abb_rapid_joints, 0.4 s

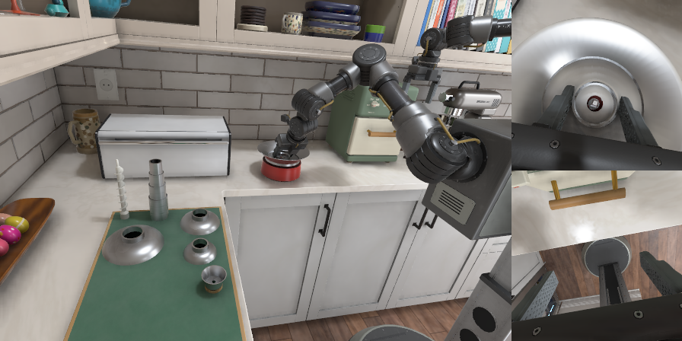R joints 158 -8 -136 87 -28 70 -162, 458 4 338, 0 0 -100, 0 -100 0, 110. L joints 120 -1 118 118 66 -21 -20, 544 475 87, 61 4 -79, 7 -100 0, 59. Torso joints 706. Camera -456 883 532, 86 -26 -44, -25 -97 8
T_ROB_R: MoveAbsJ [158.4,-8.3,-135.6,86.8,-27.8,69.8,-162.2], vmax, fine, tool0;
T_ROB_R: g_MoveTo 110.0;
T_ROB_L: MoveAbsJ [119.9,-1.3,118.2,117.7,65.6,-20.8,-20.4], vmax, fine, tool0;
T_ROB_L: g_MoveTo 59.2;
Set_torso [706.2];

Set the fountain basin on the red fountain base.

T_ROB_R: MoveAbsJ [158.5,-8.3,-135.6,86.9,-27.8,69.8,-162.1], vmax, fine, tool0;
T_ROB_L: MoveAbsJ [118.7,-1.0,118.9,117.7,65.6,-22.2,-20.8], vmax, fine, tool0;
T_ROB_L: g_MoveTo 49.2;
